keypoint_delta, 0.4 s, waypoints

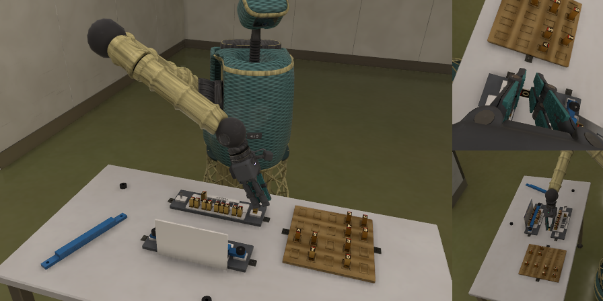R 121 713 976, 41 90 -13, -27 -1 -96, 18. Base. Camera 1703, 1 49 87, 100 -2 0

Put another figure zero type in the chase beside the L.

R411501568493500487503501520 B500500500
